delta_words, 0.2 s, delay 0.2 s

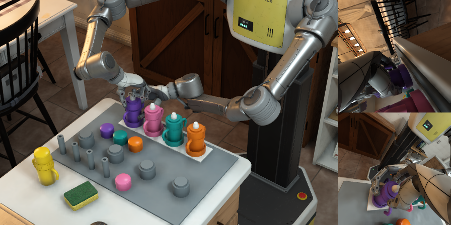R -167 1252 1614, -1 100 0, 89 1 45, 48, tips 13 17 134, 27 82 135, 7 81 135, -11 46 61. L -167 1312 1621, -68 33 -65, 69 0 -72, 50, tips 13 -17 134, 25 -82 135, 7 -83 135, -11 -83 132. Base. Camera 1366, -2 63 78, 100 3 0

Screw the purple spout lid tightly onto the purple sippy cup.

R left 1 down 3 near 1 cw 50 tipright 1 close 14t500519497i498492499m500493499r501501499 L left 1 tipaway 0 close 15t507444477i497533490m499519495r500508498 B500500500
